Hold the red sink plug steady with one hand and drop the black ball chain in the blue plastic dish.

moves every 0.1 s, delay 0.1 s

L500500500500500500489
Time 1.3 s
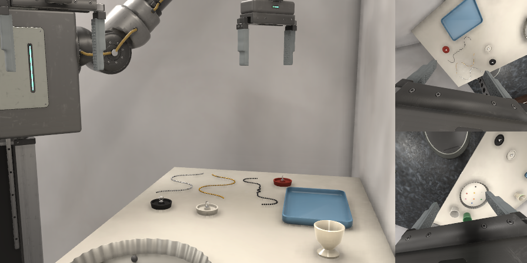C509 R452501401500600500586500551110e386423402 L538501477500600500414500449110e508425533

L502505503500501500500
L506514509500503500478e500501505
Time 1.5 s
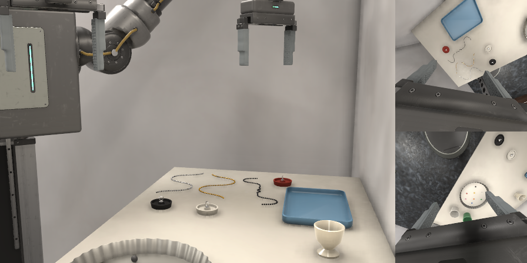C509 R452501401500600500586500551110e386423402 L538501478500600500414500449104e509426533

L511527516500505500500e504507509
L515538521500507500487
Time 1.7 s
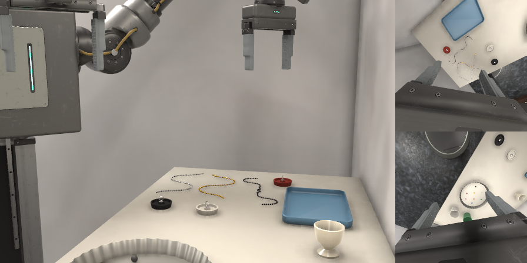C509 R452501401500600500586500551110e386423402 L540504479500600500413500451088e509426534

L516547522500509500500
L516551521500509500489
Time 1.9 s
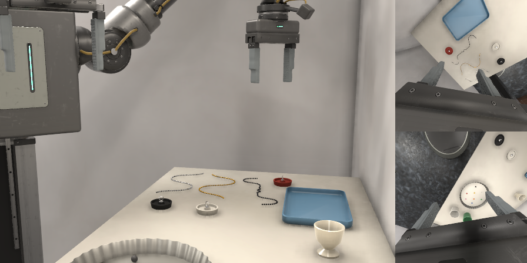C509 R452501401500600500586500551110e386423401 L544515485500600500410500457077e513432538

L514553518500509500500
L512553516500509499500
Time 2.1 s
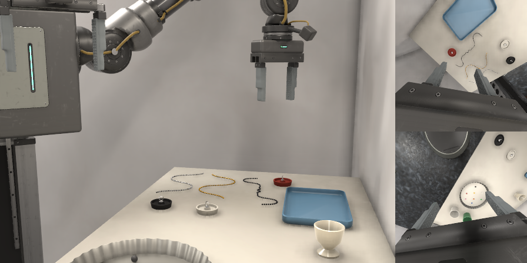C509 R452501401500600500586500551110e386423401 L547526489499600500407499463066e517438541

L510553515500509499500
L510553514500509499500
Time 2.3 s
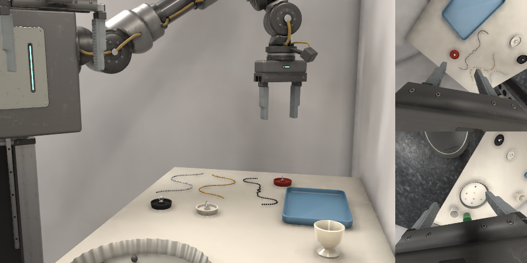C509 R452501401500600500586500551110e386423402 L549536492500600500405500469066e520445543

L509550512500508500500
L507543509500507500497
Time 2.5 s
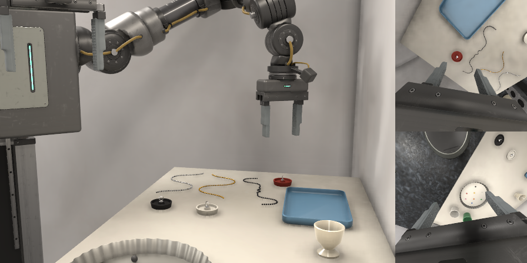C509 R452501401500600500586500551110e386423402 L551547494500600500403500474066e524452544

L504534506500506499497
L502523504500504499497
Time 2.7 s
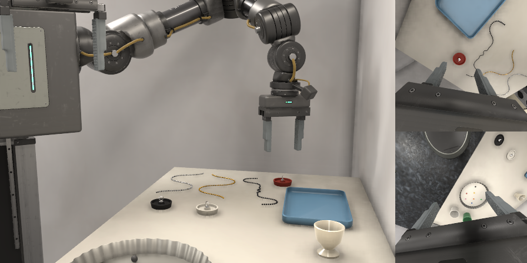C509 R452501401500600500586500551110e386423402 L552553496499600500403499478066e525454544

L501513502
L501507502500501500500
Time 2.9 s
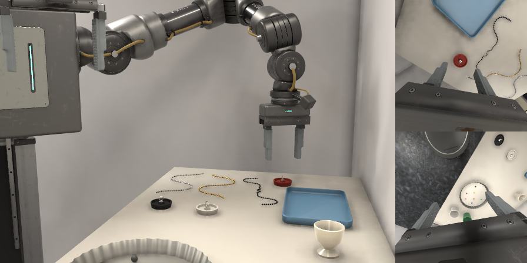C509 R452501401500600500586500551110e386423402 L552557496500600500402500480063e527459544

hold
L500500500
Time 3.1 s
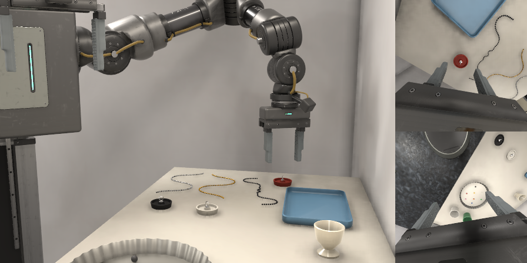C509 R452501401500600500586500551110e386423402 L552558497500600500402500481063e527459544

hold
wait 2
L500505500
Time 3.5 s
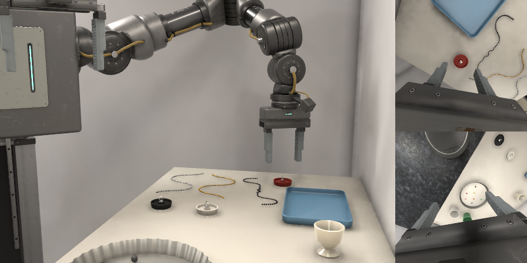C509 R452501401500600500586500551110e386423402 L552558496500600500402500481063e527459544

L500511500
L499518500
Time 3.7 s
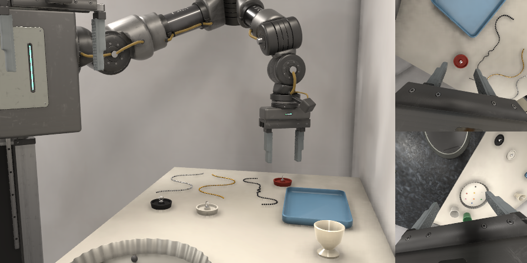C509 R452501401500600500586500551110e386423402 L552559496500600500402500481063e527459544

L499522500
L500522500
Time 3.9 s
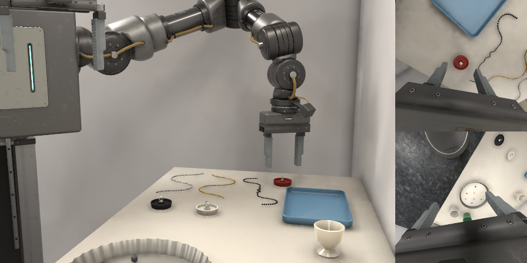C509 R452501401500600500586500551110e386423402 L552563497500600500402500481063e529463544

L500518500
L500513500e503506497
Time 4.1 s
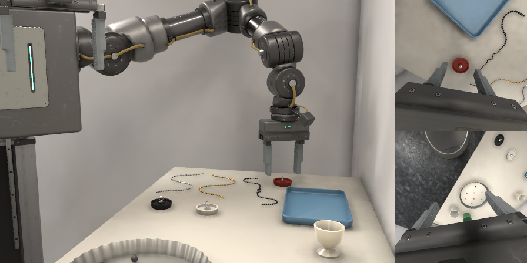C509 R452501401500600500586500551110e386423402 L552568496500600500402500481063e530466543

L499510500
L500505500
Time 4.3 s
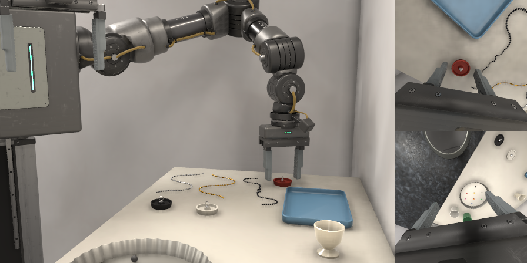C509 R452501401500600500586500551110e386423402 L552570497500600500402500481063e530467543

hold
hold
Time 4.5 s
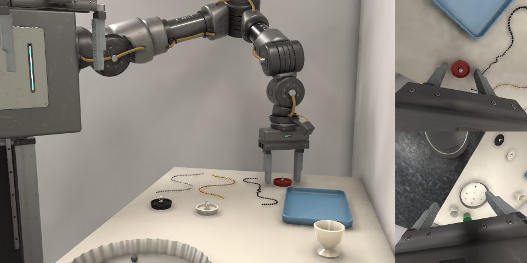C509 R452501401500600500586500551110e386423402 L552571497500600500402500481063e530467543

L500500500500500500477
hold
hold
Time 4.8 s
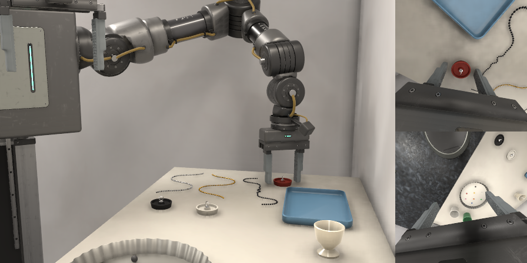C509 R452501401500600500586500551110e386423402 L552571497500600500402500481063e530467543

hold
L499499500
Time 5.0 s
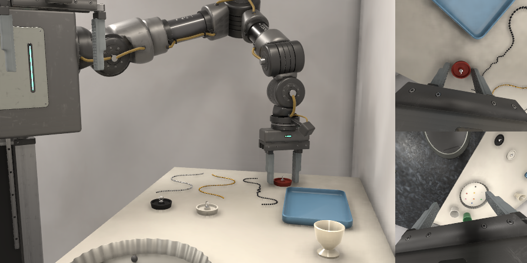C509 R452501401500600500586500551110e386423402 L552571496500600500402500481044e530467543

hold
L500498500
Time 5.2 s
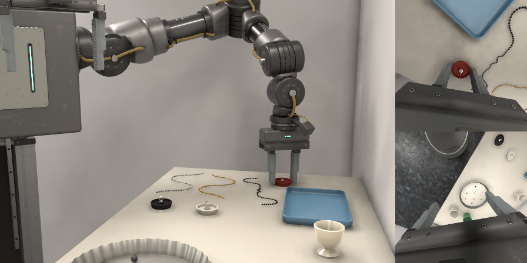C509 R452501401500600500586500551110e386423402 L552571497500600500402500481044e530467543

L500493500
L500486500
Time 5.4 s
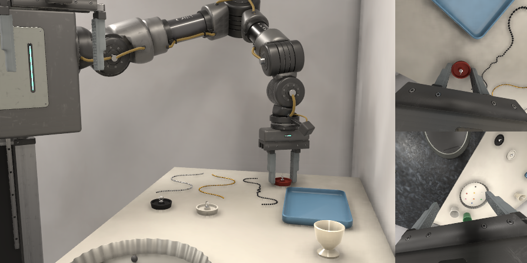C509 R452501401500600500586500551110e386423402 L552570497500600500402500481044e530467543

L499477500
L499472500
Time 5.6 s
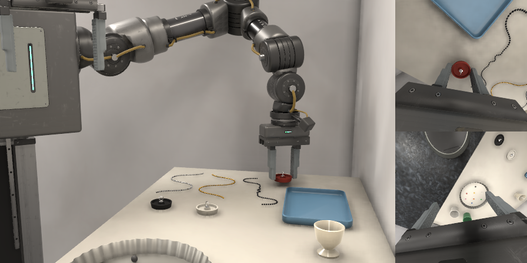C509 R452501401500600500586500551110e386423402 L552566497500600500402500481044e529464544

L500479500
hold
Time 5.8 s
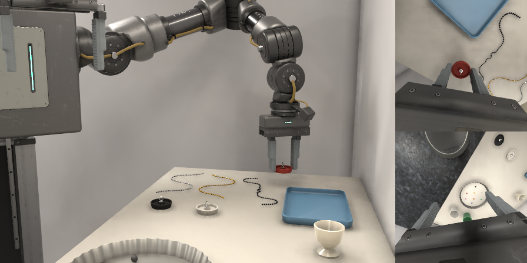C509 R452501401500600500586500551110e386423402 L552561496500600500402500481044e528461544

L500500500
hold
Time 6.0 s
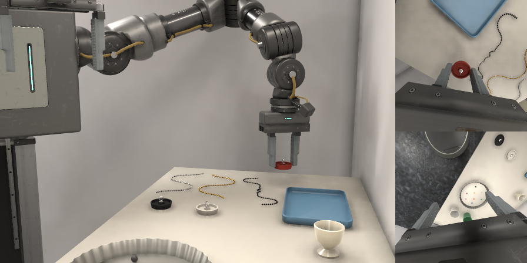C509 R452501401500600500586500551110e386423402 L552561497500600500402500481044e528460544

hold
R501500502501501500493 L495498493
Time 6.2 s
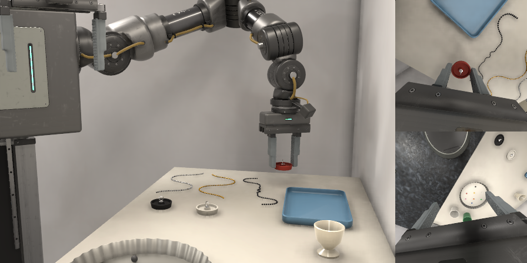C509 R452501401500600500586500551110e386423402 L552561496500600500402500481044e528461544

R503501504501503501487 L490496485
R506503506502505501500e507502507 L485495475
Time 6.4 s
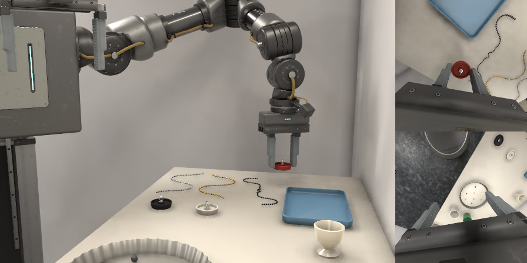C509 R452501402500600501587500550100e387424402 L550560494500600500402500481044e528460542

R509505507503506502491e509503508 L480495467
R510506508504507501500e510504506 L476494461
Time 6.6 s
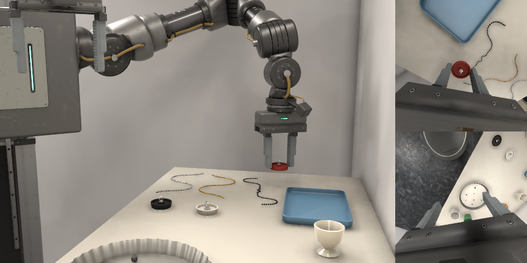C509 R454502403498600503589500546091e388424404 L547560488500600500402500481044e529459538

R509507508503507501493 L473494457
R508508507503507501500 L472495455
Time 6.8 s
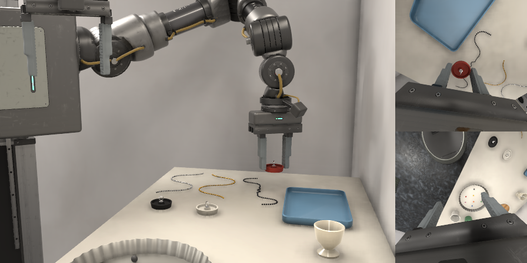C509 R456503405498600505590500543085e389425404 L543559482500600501402500481044e530457534

R509508507503507501494 L471495454
R509509507504507501500 L471496453
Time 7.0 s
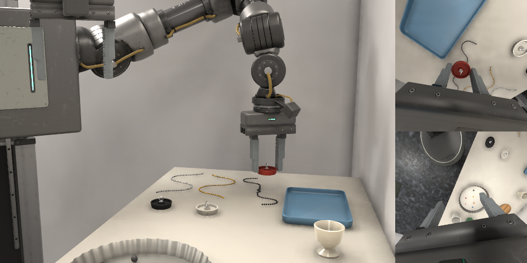C509 R457505406497600507592500539078e391426405 L538558473500600501402500481044e531454525

R509509507504507501500 L473498457
Re509512496 L482499471
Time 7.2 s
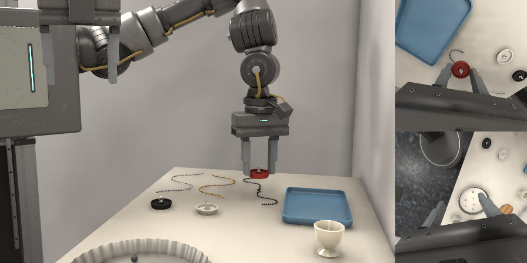C509 R460507408497599510594500533078e394429404 L531557461500600501402500481044e530450511

R502502502e507510495
R500500502500500500493e506510494 L498499497
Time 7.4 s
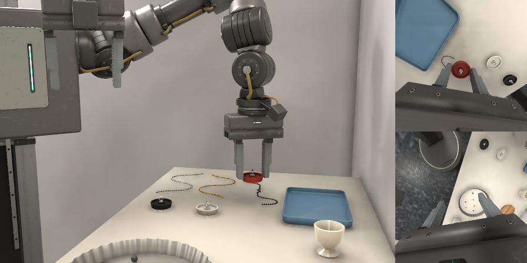C509 R460507408497599511595500532078e396431403 L529557458500600501402500481044e530449507

R503503505501502501500 L491500486
R506507505502505501494 L481500468
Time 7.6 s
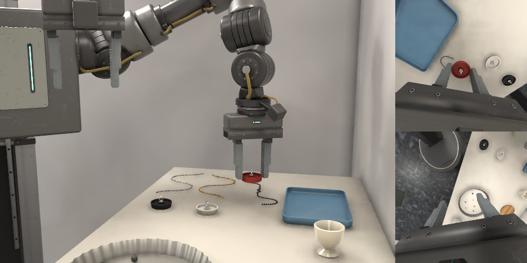C509 R460507408497599511595500531071e396432402 L528557458500600500402500481044e530450507

R508511505503507501500 L473502456
R507511504504507501500 L471503453
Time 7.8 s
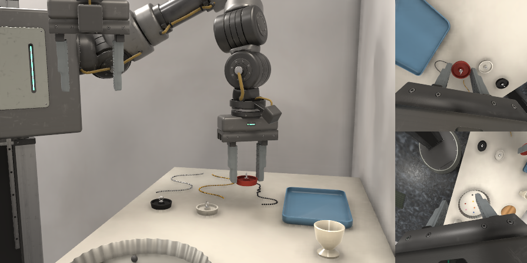C509 R462510410496599514597500526065e399435402 L523558448500600500402500481044e528448495

R508511506504507501500 L472506455e493508453
R508510508504507500500e505509497 L473508457e496516456
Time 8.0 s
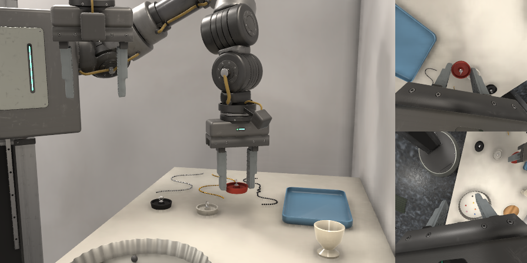C509 R464512411496599517598500522065e401438402 L517559439500600501402500481044e526448485

R509511508503507500500e504508497 L475513460e494518459
R508511506504507500500e504508497 L478516465e493517461
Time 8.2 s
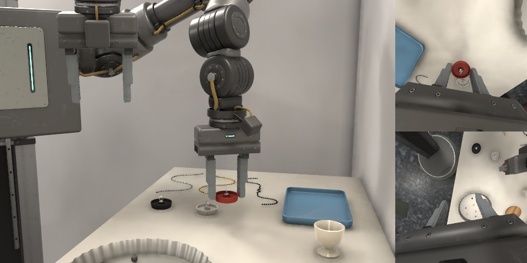C509 R466514413496598519599500517065e401439401 L512561431500600501402500481044e525452477

R508511506504507500500 L484517475e497519473
R508510506504507500500 L490517484e502521484
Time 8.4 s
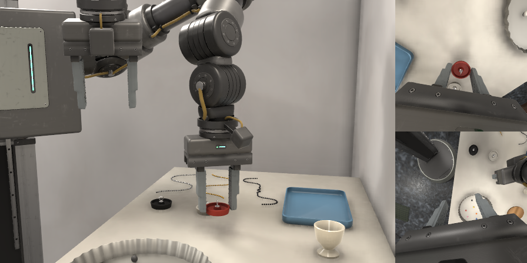C509 R467516413497598521599500513065e402440401 L509564426500600501402500481044e524454473

R508510507503506500500 L496516494e504519492
R507508506503505500500 L499513499e503513496
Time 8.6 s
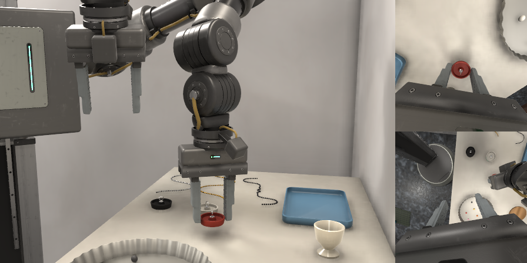C509 R469518415498597524600500507065e404443400 L507568423500600500402500481044e525460468

R505506504502504500500 L500509500e502508498
R502504502501503500500 L500506499500500499520e501506498
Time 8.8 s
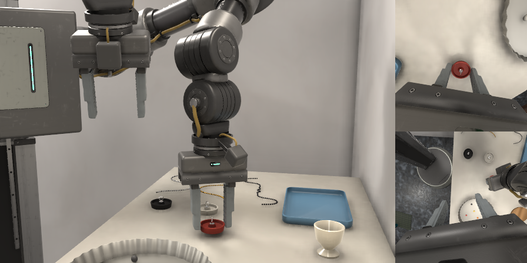C509 R470520416499597526600500505065e404445399 L507570423500600500402500481044e525462468

R501503501 L500504500e500503498
hold
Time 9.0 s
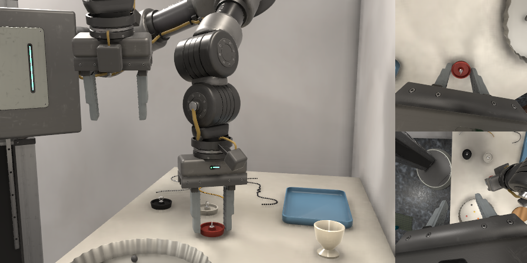C509 R470521416499596526600500503065e405446399 L507571423500600500402500481046e525463467

hold
hold
